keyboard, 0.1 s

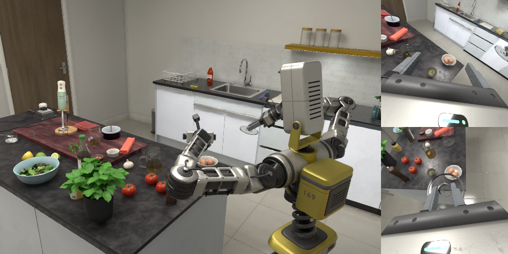R 320 532 1418, -74 62 27, 34 0 94, 31. L 53 527 1267, -3 34 94, 100 0 3, 110. Base. Camera 831, 1 36 93, 100 -3 0

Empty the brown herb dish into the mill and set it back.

R> x10 B 0 0 -3.7
